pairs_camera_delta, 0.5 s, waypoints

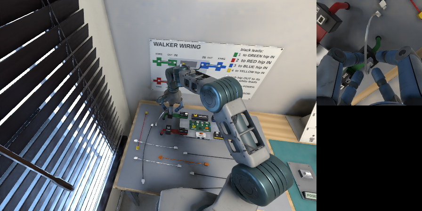R 79 22 901, 1 66 75, 15 -74 65, 25, tips 0 -24 157, 30 0 158, 0 20 157, -30 0 158. Base. Camera 804, 0 -66 -75

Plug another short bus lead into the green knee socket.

position x=+0 y=-14 z=-16 rotation rx=-0.1 ry=+14.6 rz=+16.5 grip=+1 thumb thumb_x=+0 thumb_y=+0 thumb_z=+0 index index_x=+0 index_y=+0 index_z=+0 middle middle_x=+0 middle_y=+0 middle_z=+0 ring ring_x=+0 ring_y=+0 ring_z=-1 | base forward=+0 left=+0 turn_left=+0.0
